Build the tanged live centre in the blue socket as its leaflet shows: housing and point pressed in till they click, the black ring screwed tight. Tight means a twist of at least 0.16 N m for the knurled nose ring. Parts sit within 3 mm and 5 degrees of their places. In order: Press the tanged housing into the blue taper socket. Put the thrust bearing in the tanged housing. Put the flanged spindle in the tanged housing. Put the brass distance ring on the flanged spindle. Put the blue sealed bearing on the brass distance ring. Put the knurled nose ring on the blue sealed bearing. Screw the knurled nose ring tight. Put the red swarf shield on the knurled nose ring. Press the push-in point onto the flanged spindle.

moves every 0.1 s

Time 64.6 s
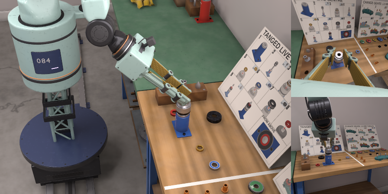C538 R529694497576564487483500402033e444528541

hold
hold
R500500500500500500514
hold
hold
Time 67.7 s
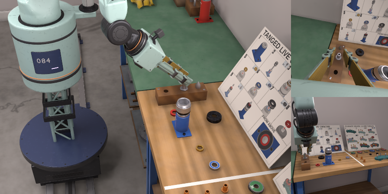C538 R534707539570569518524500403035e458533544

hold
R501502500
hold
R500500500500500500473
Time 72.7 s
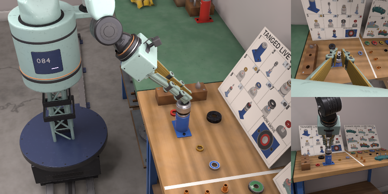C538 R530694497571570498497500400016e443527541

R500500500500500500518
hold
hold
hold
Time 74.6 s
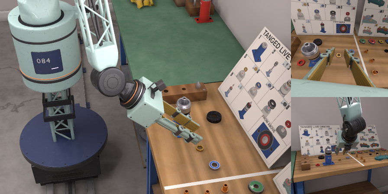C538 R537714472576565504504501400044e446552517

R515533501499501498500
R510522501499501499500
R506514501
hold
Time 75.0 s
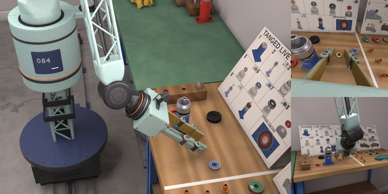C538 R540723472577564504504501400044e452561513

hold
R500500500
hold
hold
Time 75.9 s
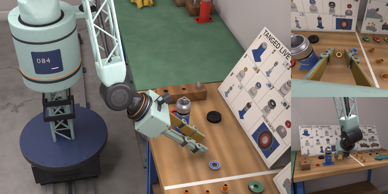C538 R541725472577564503504500400044e453563512

hold
hold
hold
R500500500500500500471
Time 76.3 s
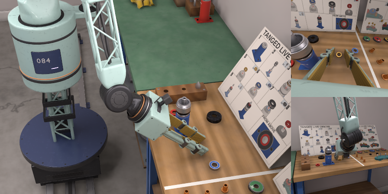C538 R542725472577563503504500400044e453564512

hold
hold
hold
hold
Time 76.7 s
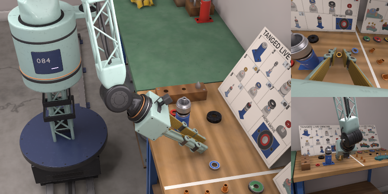C538 R542725472577563503504500400026e453564512

hold
hold
hold
R500492500500501500500
R500483500500502500500
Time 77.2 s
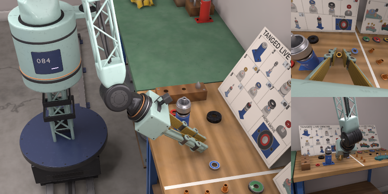C538 R542724472578563502503500400025e453563512

R500469500500504501500
R501459500500505501500
R498452504500506501500
R496451508500506500500
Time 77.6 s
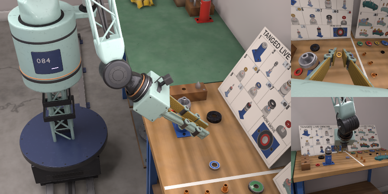C538 R541706473577564496495500400025e450549521

R492455517500506500500
R488460524500506500500
R484466532500507500500
R481471536501506500500
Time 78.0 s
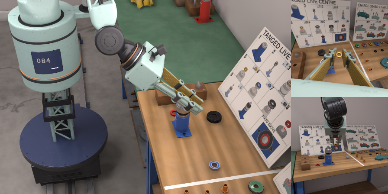C538 R535690484576563487484499401025e445532536

R481478537501505500500
R482484535501505500500
R488495525501504500500
R493507514501502501500
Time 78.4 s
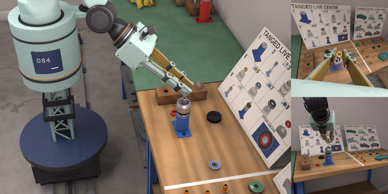C538 R529685496575563481476499403025e442521548

R498513505
R500511502501500500500
hold
hold
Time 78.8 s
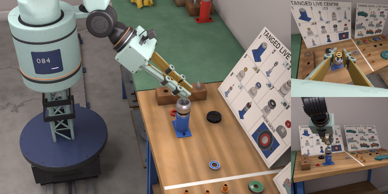C538 R529688497575564481476500403025e443523546

R500500500
hold
hold
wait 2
R500501500
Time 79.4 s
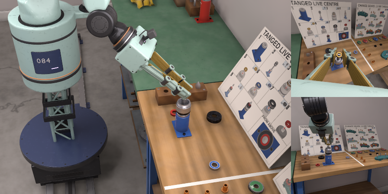C538 R529688497575564481476500403025e443523546

R500503501
R500505501
R500505500
R500505500
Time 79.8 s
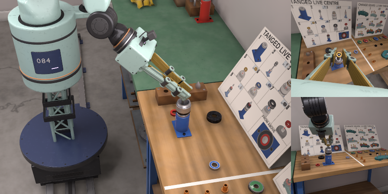C538 R529690497575564481476500403025e444524545

R500506500
R500506500
R500506500
R499505500
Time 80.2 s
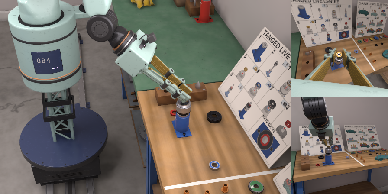C538 R529692497575563481476500403025e445526543

R500504500
R500503500
R500503500
R500503500
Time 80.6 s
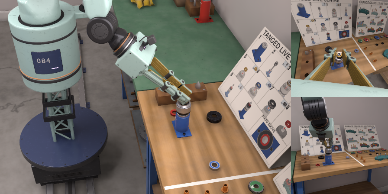C538 R529694497575564481476500403025e446527542

hold
hold
hold
R500500500500500500513
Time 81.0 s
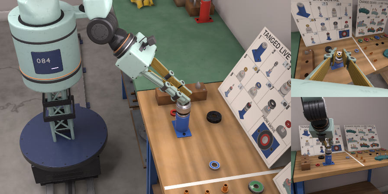C538 R529694497575564481476500403025e446528542

hold
hold
hold
hold
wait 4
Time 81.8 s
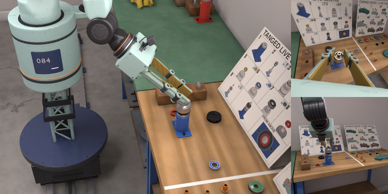C538 R529694497575564481476500403038e446528542

R500490499500500500515
R501482495
R504481480500501500500
R509489462500502499500
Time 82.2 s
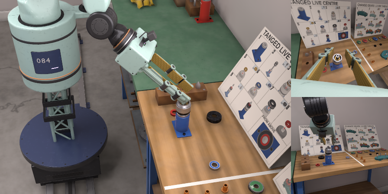C538 R529689494575563481475500403053e443524545

R512501449
R511510447500502499500
R513518447499502499500
R515523450499503499500
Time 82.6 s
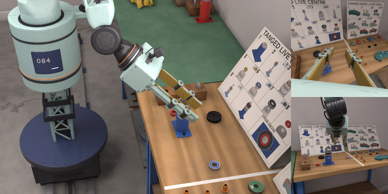C538 R534692473575563480474501403053e444532535

R518529455
R521536462498503498500
R523543474498503498500
R522546485498504498500
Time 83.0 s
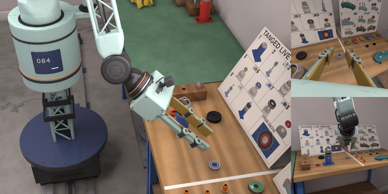C538 R541704458575563479473501404053e451549522

R520542492
R516534495
R510523497
R506514499
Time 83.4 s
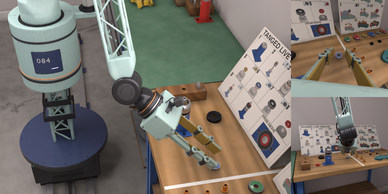C538 R549720454576561477470501405053e458561516

R503507500
hold
hold
hold
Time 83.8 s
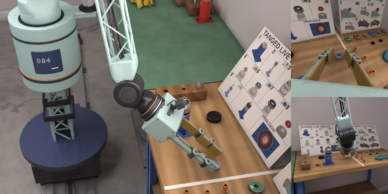C538 R550722454575561476470500405053e460563516

hold
R501503500
R502506499
R503508499500501500500
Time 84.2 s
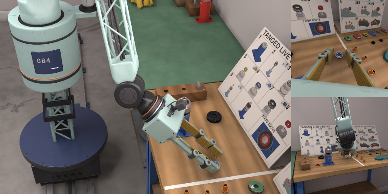C538 R550724454575561476469500405053e460564516

R503506499
R502503500
hold
hold
R500500500499500500471
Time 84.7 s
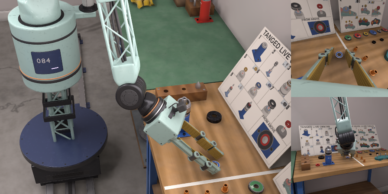C538 R551725454575561475469500405053e461565515

hold
R500500500500500500500
hold
hold
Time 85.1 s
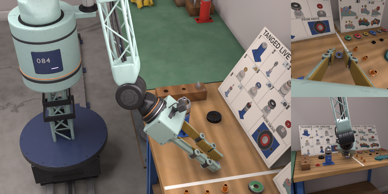C538 R551725454575561475469500405034e461565515

hold
hold
hold
R500490500
R499479501500499500500
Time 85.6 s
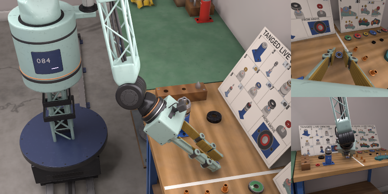C538 R551724454575561475469500405033e461565516

R494467510500498501500
R489461520500497501500
R484460531500496500500
R480464538501496500500
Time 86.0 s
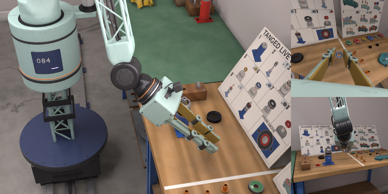C538 R547709461576561476471498404033e456550524

R478468541502495500500
R478469542502495500500
R478470543502495500500
R478469543502495500500
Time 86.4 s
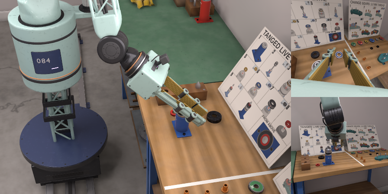C538 R539697476576561479475499403033e448535534

R478469542501495500500
R480473540501494500500
R485487532502495500500
R489500521502496500500
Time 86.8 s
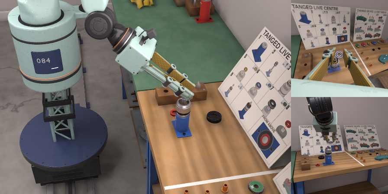C538 R530685493577561483479498402033e441523545

R495509510
R499509504501498500500
R501506500
R500503500
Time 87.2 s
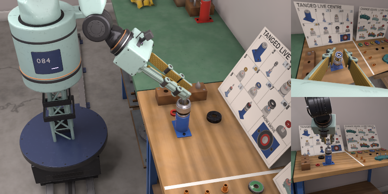C538 R529688497578561486482500402033e441525543

hold
hold
hold
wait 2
R500501500
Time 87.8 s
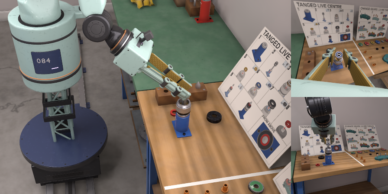C538 R528688497578561486482500402033e441525543

R501503501
R501505501
R500506501
R499506500
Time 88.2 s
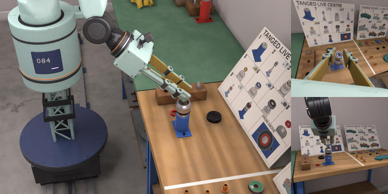C538 R528690497578561486482500402033e442526542

R500505500
R500505500
R500505500
R500506500
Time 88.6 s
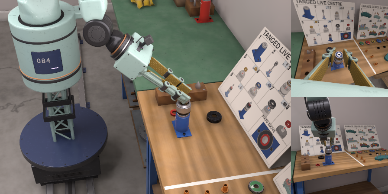C538 R528692497578561486482500402033e443528540

R500505500
R500504500
R500504500
hold
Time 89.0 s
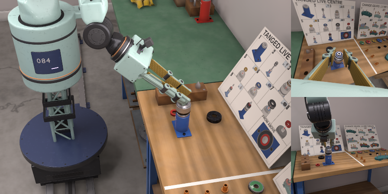C538 R529694497578561486482500402033e444529539

R500501500
hold
hold
R500500500500500500514
hold
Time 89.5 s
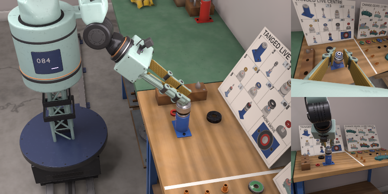C538 R528694497578561486482500402033e444530539

hold
hold
hold
hold
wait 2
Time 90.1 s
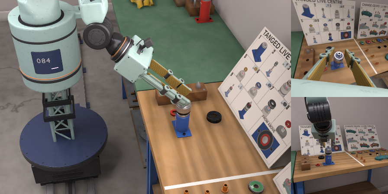C538 R528694497578561486482500402048e444530539

R500494500501498503525
R501488501501496506500
R504485503501493509500
R508487504501492512500
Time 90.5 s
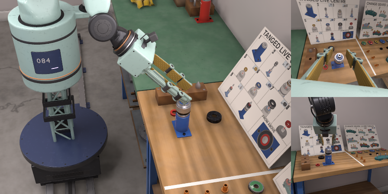C538 R530690498573568492489500401068e442525543

R512494504501491514500
R515500506500491514500
R518507507500491514500
R520512508500492513500
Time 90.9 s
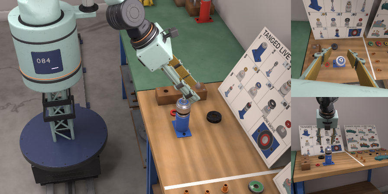C538 R535690500561579501501500400073e447523550

R521515508499492512500
R522517509498492512500
R523517510498492513500
R523518510498492513500
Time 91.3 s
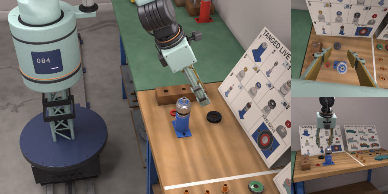C538 R546698504543590507515501401073e458528552

R524519509497491513500
R524520510496491513500
R525521510495491514500
R524524510495490515500
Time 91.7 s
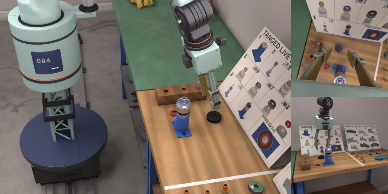C538 R556706508523597507528501404073e473536554

R520526508494490515500
R515529505493490514500
R508527503493491512500
R502525502495493509500
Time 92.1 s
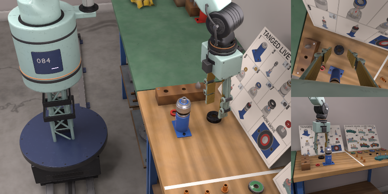C538 R561717510504600502541501409073e489548557

R499519501496496505500
R499514500498498502500
R499507501
R499503500499500500500
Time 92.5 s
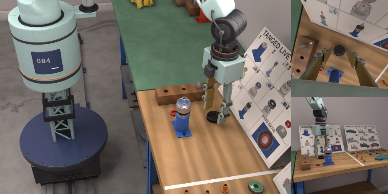C538 R561722510500600501544500410073e493553557

hold
hold
hold
R500504500
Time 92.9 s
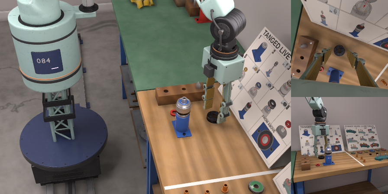C538 R561722510500600500544500410073e493553557

R500508500
R500510500
R499507500
R499504500
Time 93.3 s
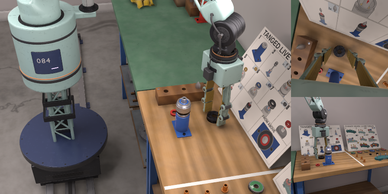C538 R561726510500600500544500410073e494555557

hold
hold
R500500501501500500470
hold
